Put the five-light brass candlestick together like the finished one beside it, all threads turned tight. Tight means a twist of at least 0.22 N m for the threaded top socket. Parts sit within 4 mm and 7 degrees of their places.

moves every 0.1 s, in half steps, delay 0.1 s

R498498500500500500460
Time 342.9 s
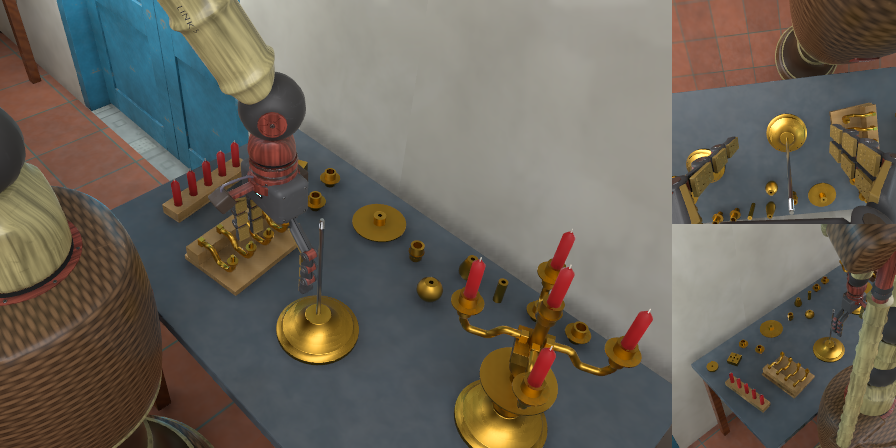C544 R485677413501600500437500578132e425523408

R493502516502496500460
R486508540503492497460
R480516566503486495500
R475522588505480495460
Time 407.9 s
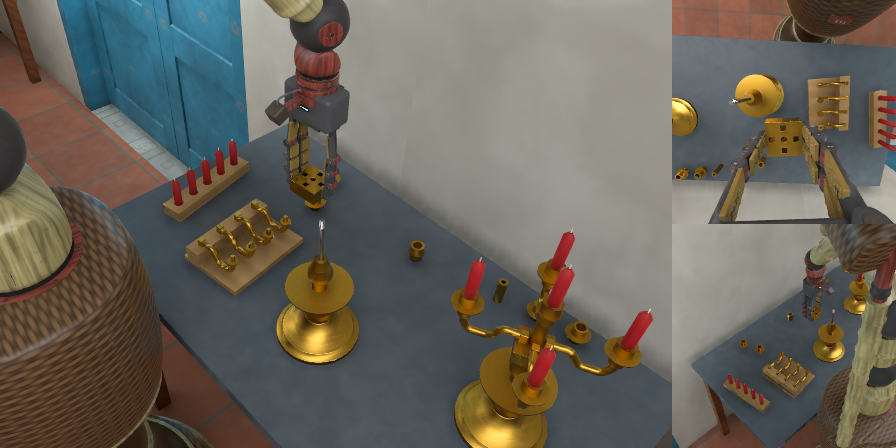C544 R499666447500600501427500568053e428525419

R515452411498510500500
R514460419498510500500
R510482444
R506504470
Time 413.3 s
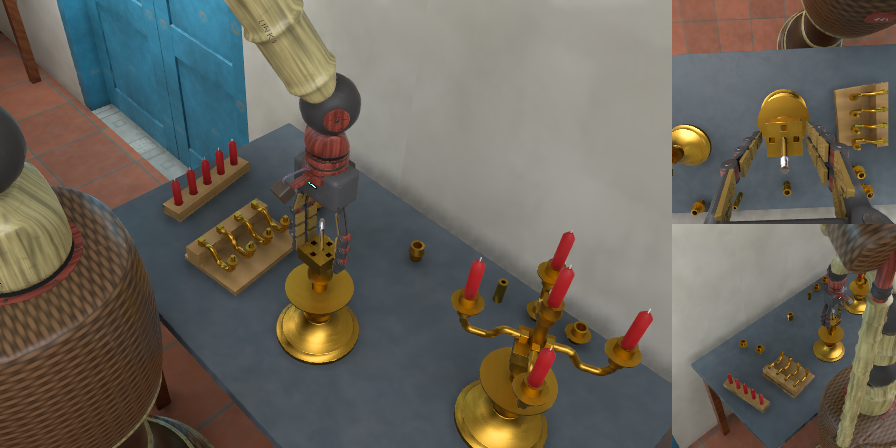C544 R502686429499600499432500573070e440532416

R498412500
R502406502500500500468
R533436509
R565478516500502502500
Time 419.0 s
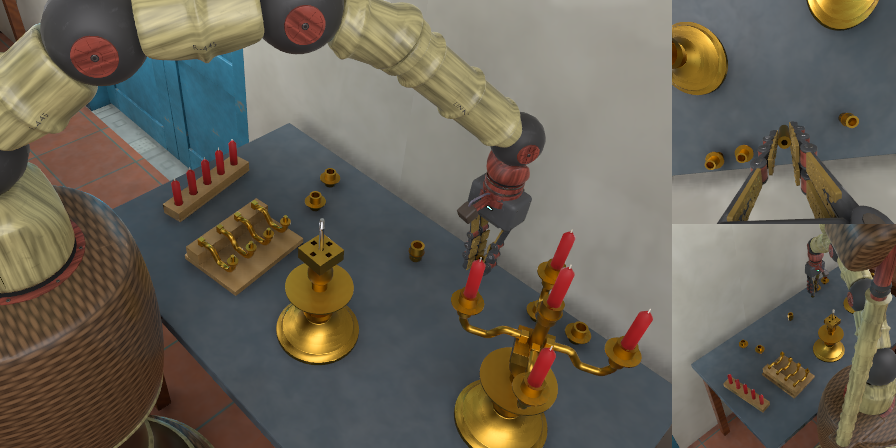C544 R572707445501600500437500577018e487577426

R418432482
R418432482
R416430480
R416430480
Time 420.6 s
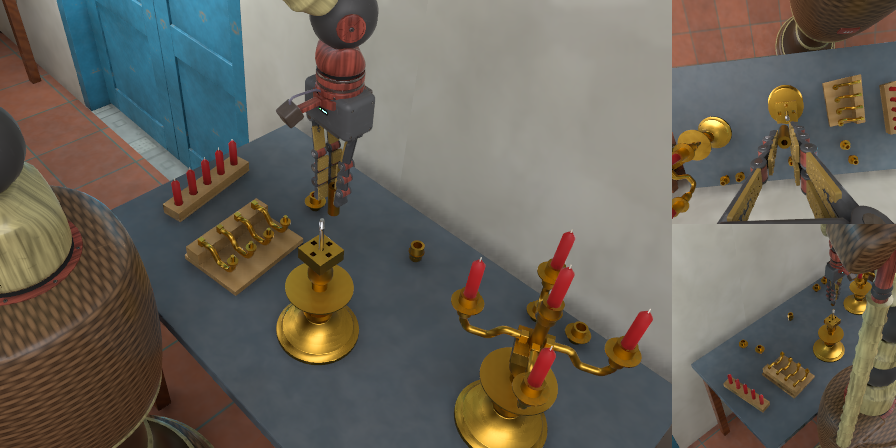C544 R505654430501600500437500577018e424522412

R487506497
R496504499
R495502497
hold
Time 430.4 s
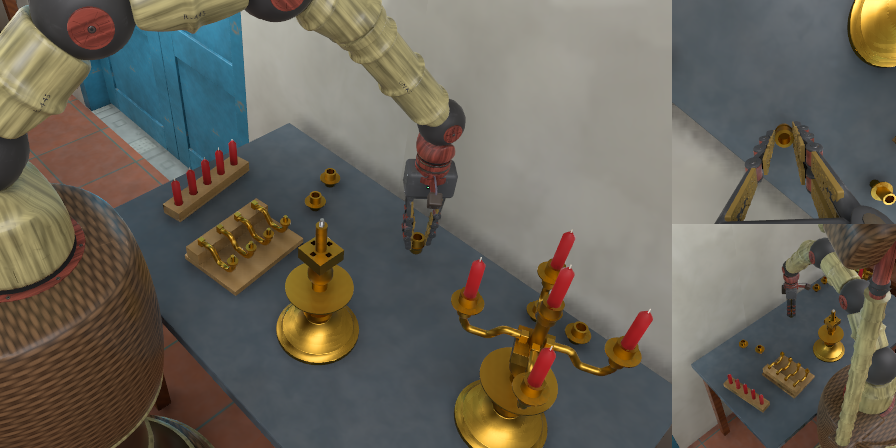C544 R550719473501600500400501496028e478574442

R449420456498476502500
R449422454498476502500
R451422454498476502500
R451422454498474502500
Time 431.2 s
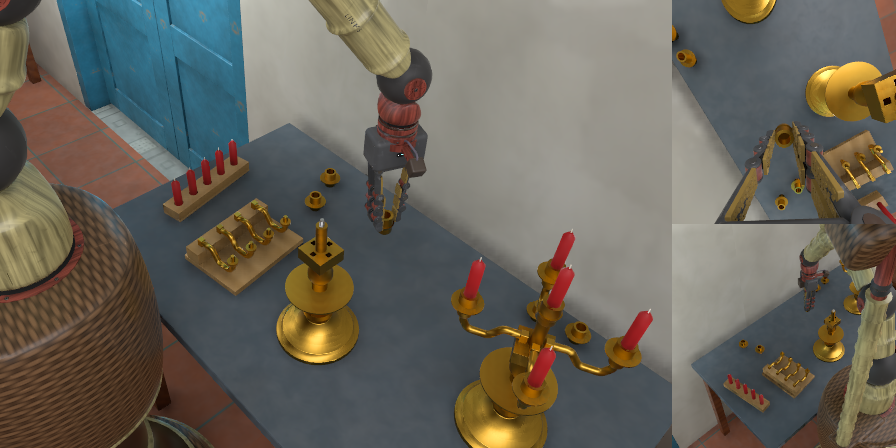C544 R529686454501600500408501461028e455542427

R451420456498476502500
R451422454498476502500
R448424452498474502500
R446426451500472500500
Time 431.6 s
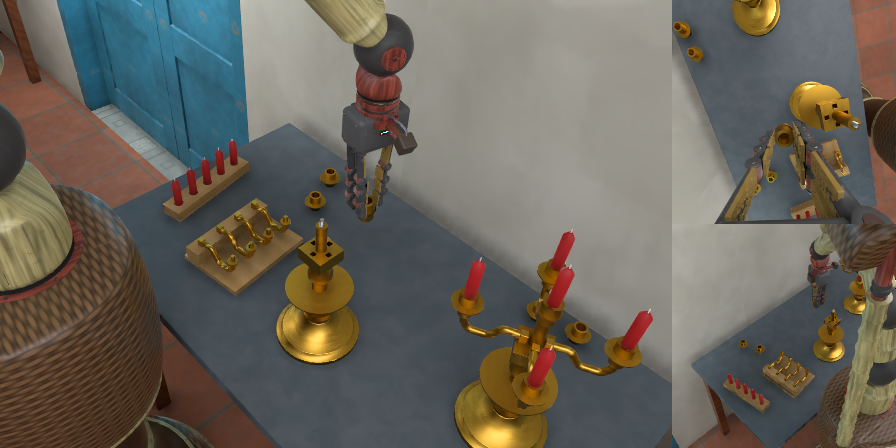C544 R520671445501600500415501447028e444532421

R443428447500472500500
R443436447498474502500
R448446452498476502500
R464474467498482502500
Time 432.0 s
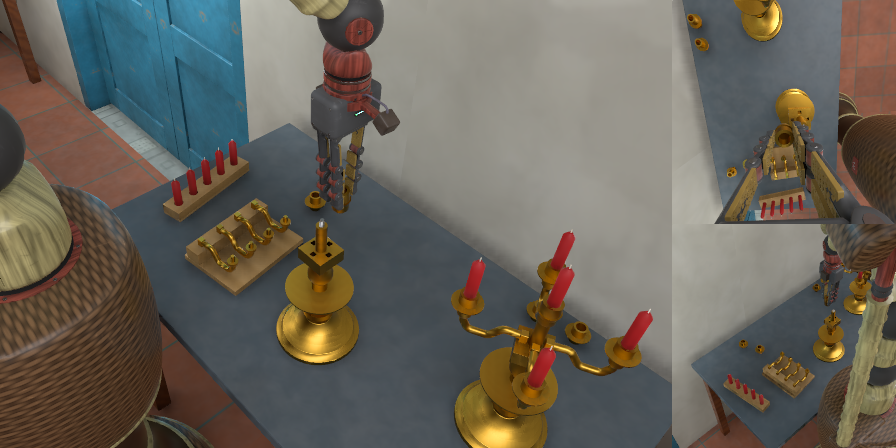C544 R506656433501600500429501429028e423521412

R481498482498490500500
R492508492
R495504497500498500500
R495500497
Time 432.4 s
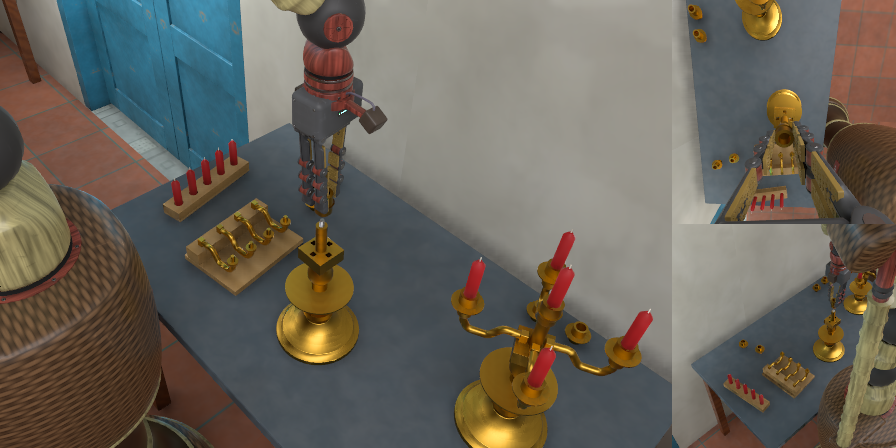C544 R503655429501600499434500425028e422521412

hold
hold
hold
hold
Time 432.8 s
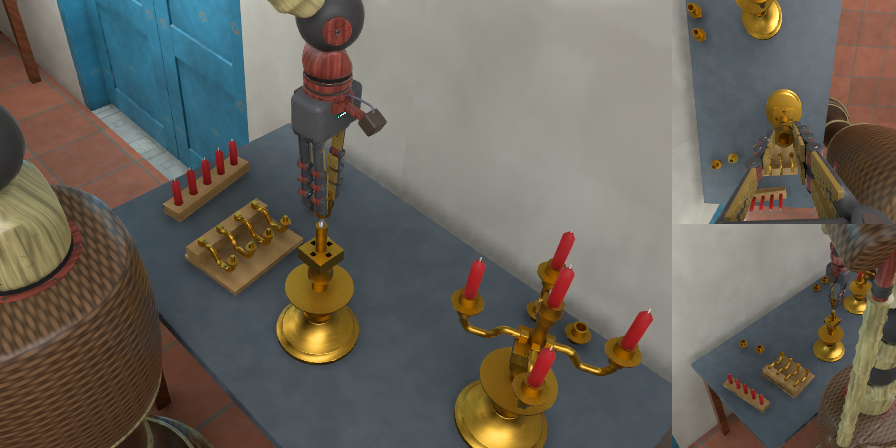C544 R502655429501600500434500425028e421521412

hold
hold
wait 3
R498500498
R498504498
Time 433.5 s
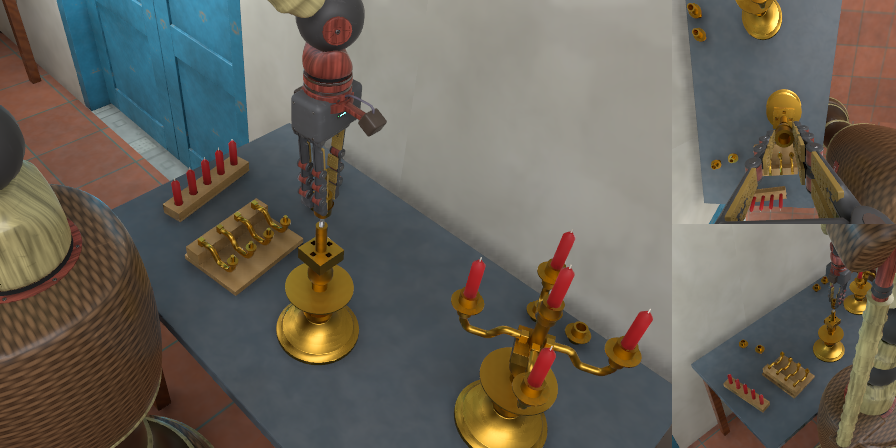C544 R502655429501600500434500425028e421521412

R498508500500500502500
R498508500
R498508498
R498506498
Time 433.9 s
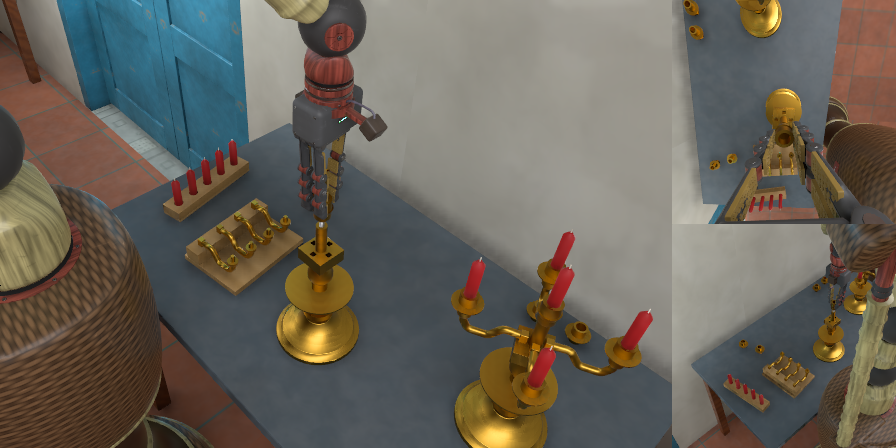C544 R503658429500600500434500425028e424522412

R496506499
R498506500
R498504500
R498496498
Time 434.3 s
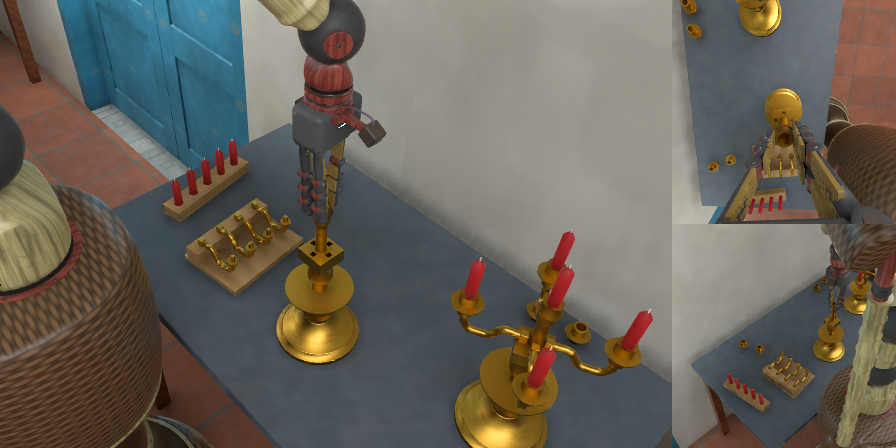C544 R502660429500600500434500425028e425522412

R498496498
hold
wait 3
R498496498500508500500
R498496498500546498500
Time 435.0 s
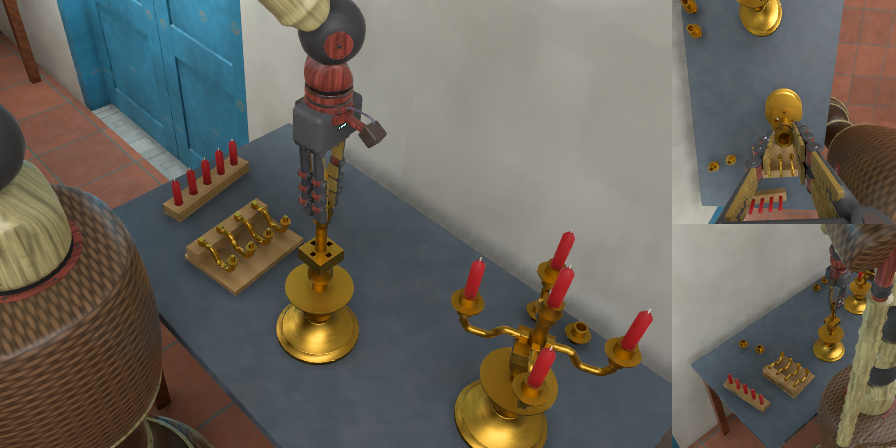C544 R502660429500600500433500426028e425522412

R498496498500588498500
R498496498500606500500
R498496498500610500500
R498496498500612500500
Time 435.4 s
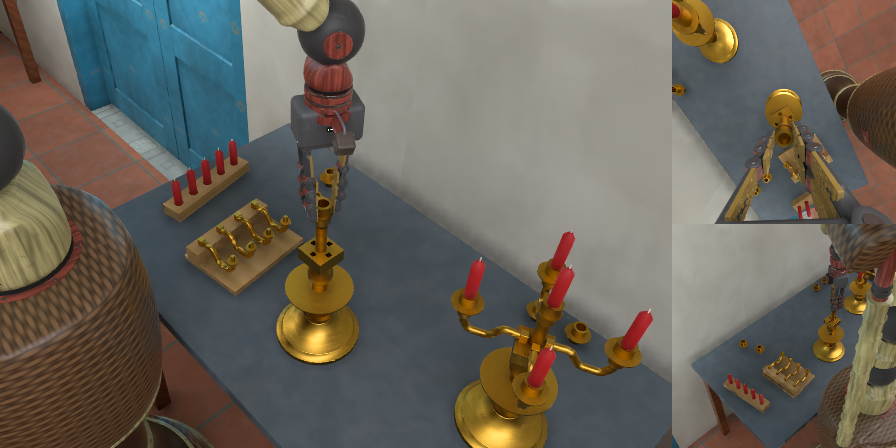C544 R502660429500600500401500490028e424522412

R498496498498610500500
R498496498498610500500
R498496498500610500500
R498496498500612500500
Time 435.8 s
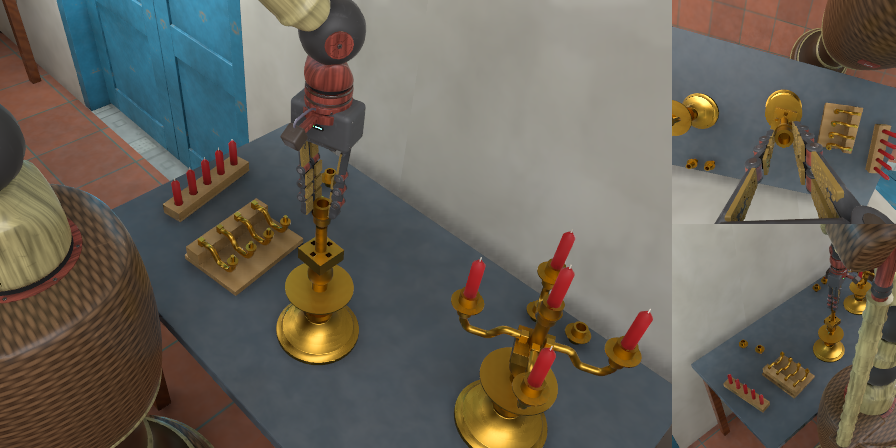C544 R502660429500600500426500567028e425522412

R498496498500612500500
R498496498500610500500
R498496500498610500500
R498496500498610500500
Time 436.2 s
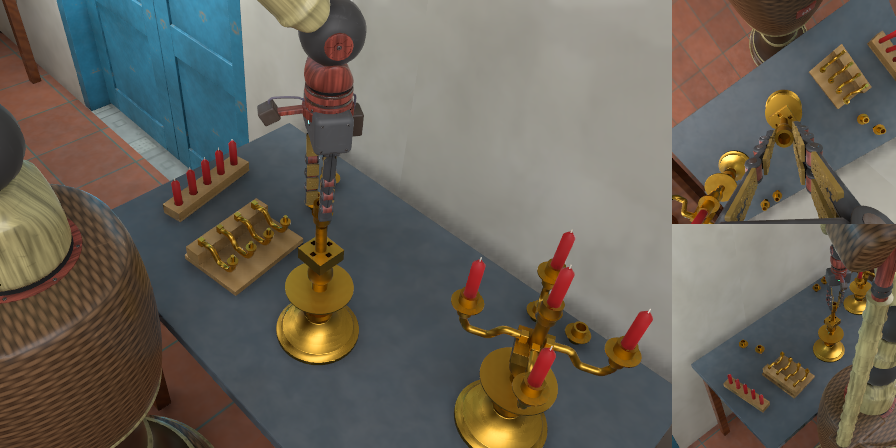C544 R502660429499600500489500599028e425522412

R498496500498610500500
R498496500498610498500
R498496500498610498500
R498496500500612500500
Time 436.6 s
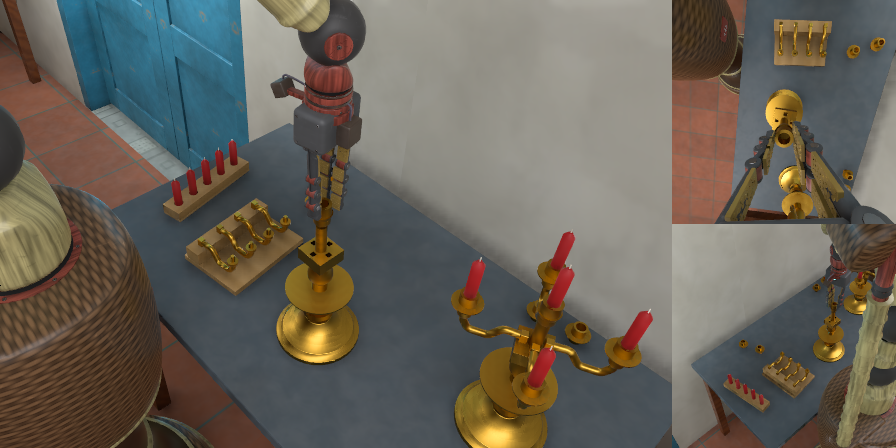C544 R502660429500600500566500575028e425522412

R498496498500612500500
R498496498500610500500
R500496498498610500500
R500496498498610500500
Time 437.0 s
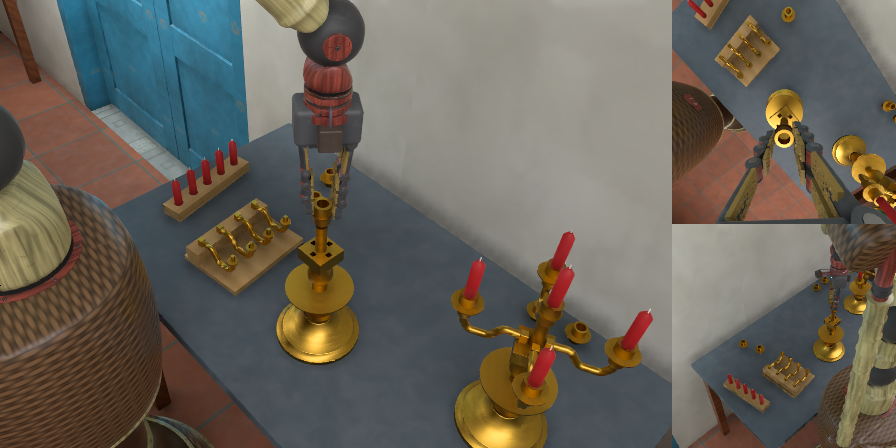C544 R502660429500600501600500491028e425522412

R500498498500612500515
R500498498500612500500
R498498498498604500500
R498498498498564500500
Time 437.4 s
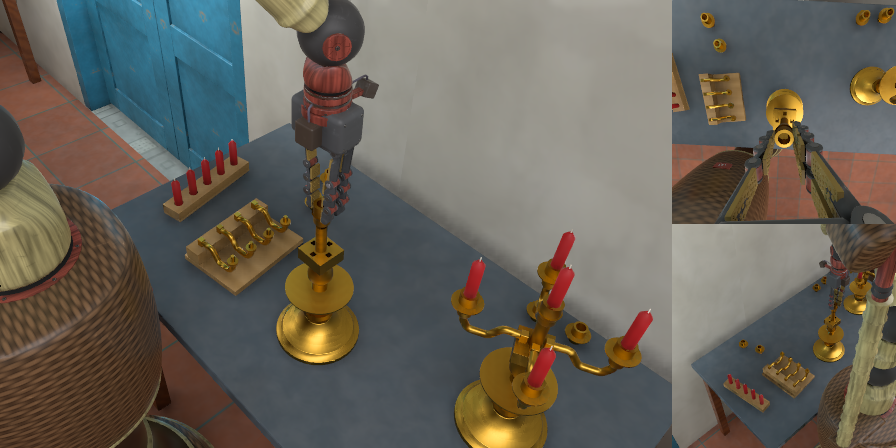C544 R502660429500600500561500421030e425522412

R498498498500522500500
hold
hold
hold
hold
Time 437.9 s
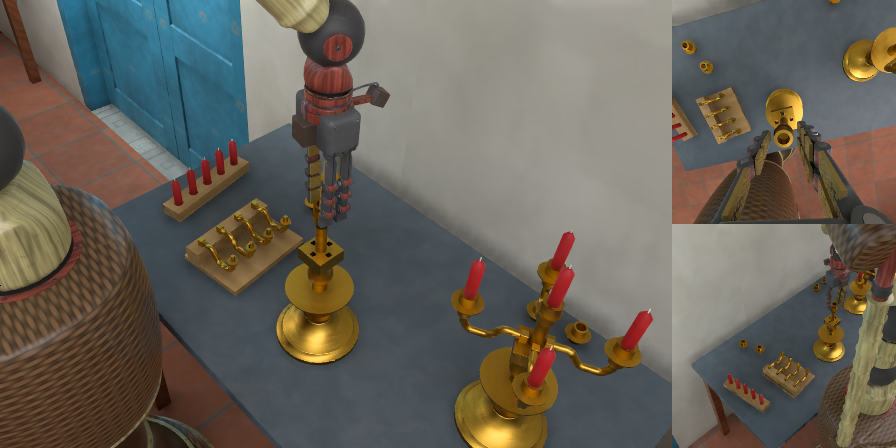C544 R502660429500600500553500415043e425522412

R498496500500456500500
R498496500500412500500
R498496498500396500500
R498498498500394500500
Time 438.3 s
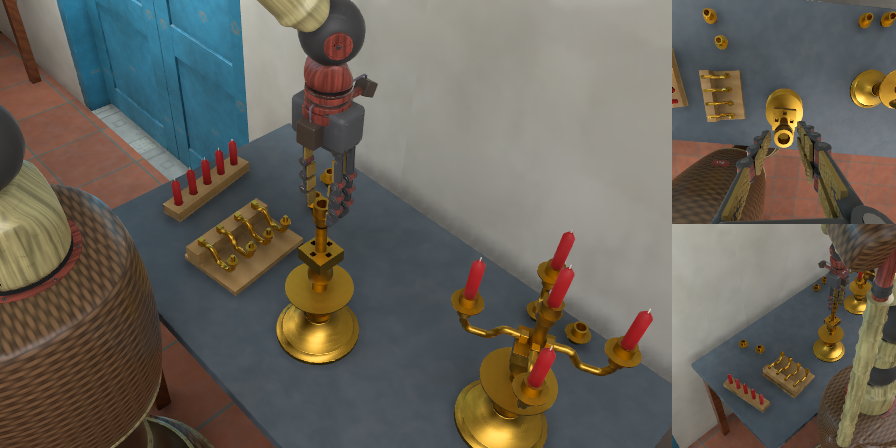C544 R502660429500600500588500453043e425522412

R498500498500394500500
R498502498500394500500
R498502498502394500500
R498504500502396500500
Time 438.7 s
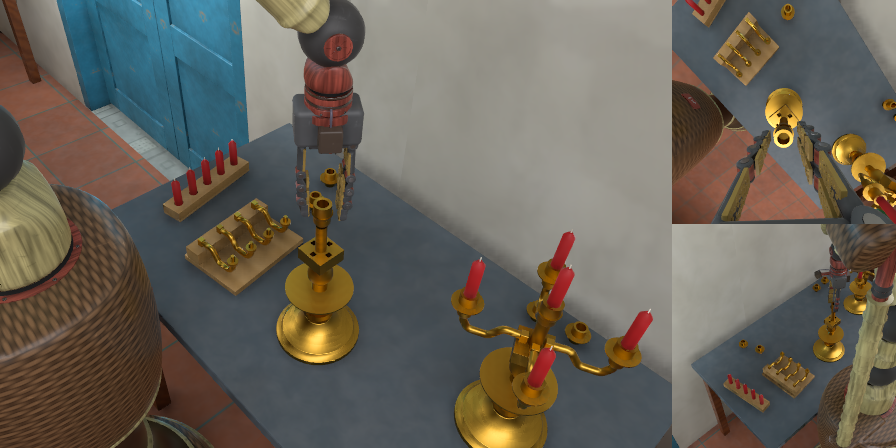C544 R502661429500600500595500531043e425523412

R498504498500396500500
R498502498500394500500
R498502500500394500500
R498504500500394500500
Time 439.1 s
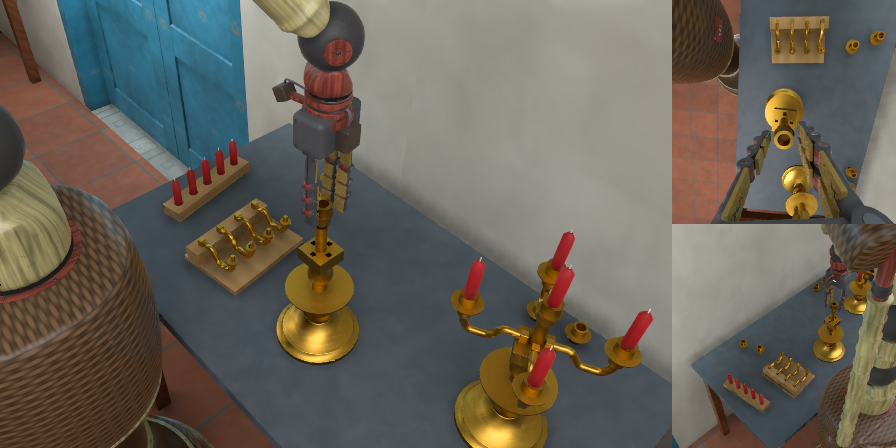C544 R502662429500600500553500585043e426523412

R498504498500394500500
R498502498502396500500
R496502499502396500500
R496502499500394500500
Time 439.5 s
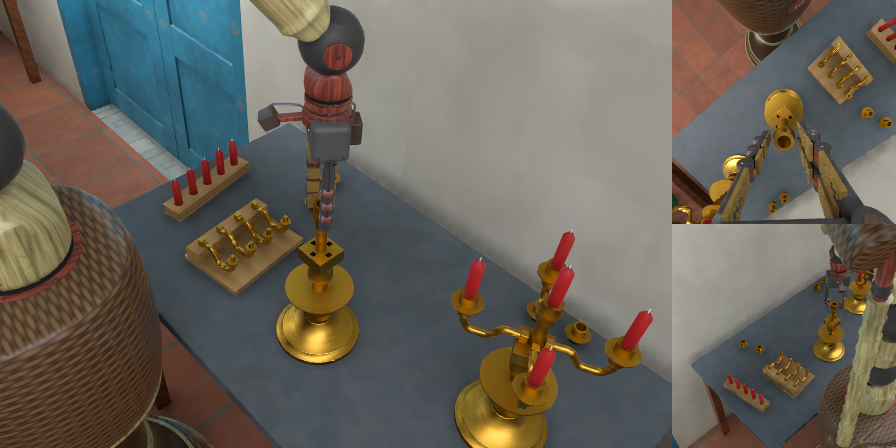C544 R502664429500600500468500595043e427523412

R498500498500394500500
R498498500500394500500
R498498500500394500500
R498498498500396500500
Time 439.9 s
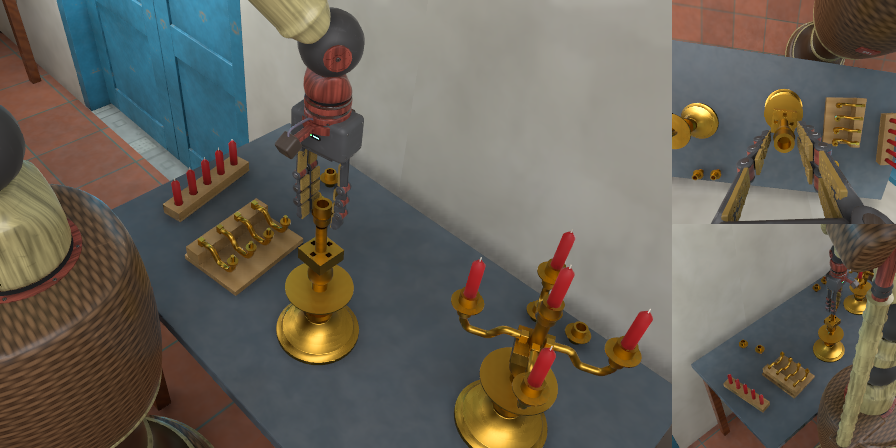C544 R502664429500600500409500542043e427524413

R498496498502396500500
R498496498502394500500
R498496498500394500500
R498498500500394500500
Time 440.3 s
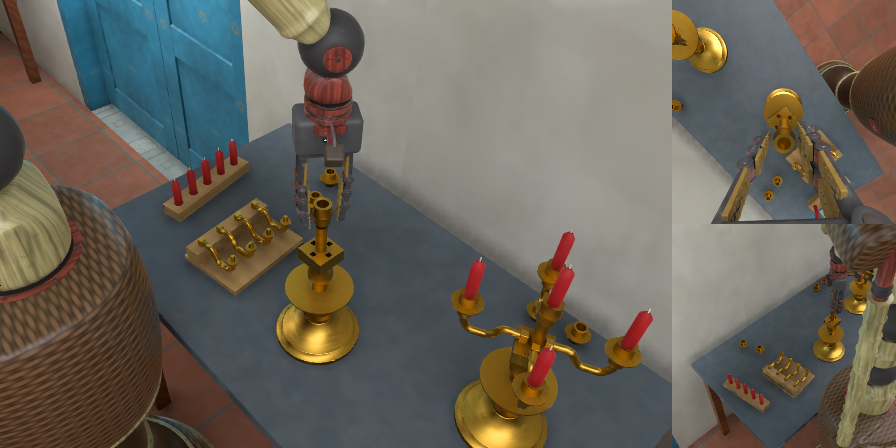C544 R502664429500600500406500465043e427524413

R498498500502394500500
R498498500502396500460
R498496498500396500460
R498496498500402500460
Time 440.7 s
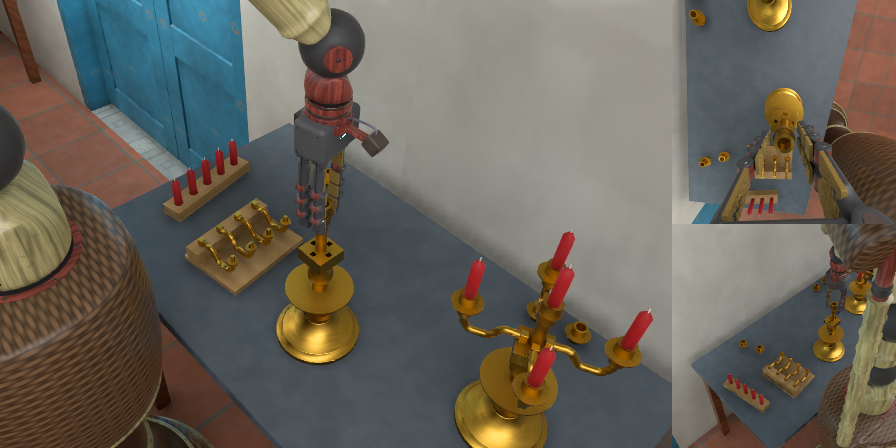C544 R502664429500600500459500409043e427524413

R498496500502438500500
R498498500502478500460
hold
hold
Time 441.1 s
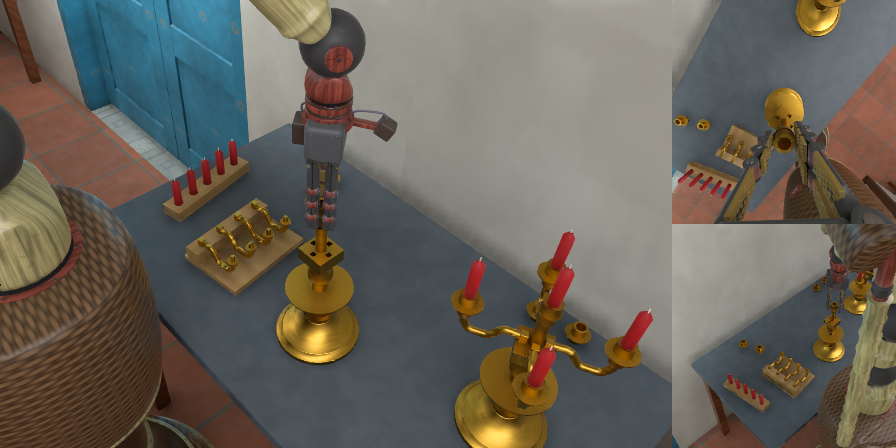C544 R502664429500600500486500401032e427524413

hold
hold
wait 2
R496498499500544498500
R496498499498588498500
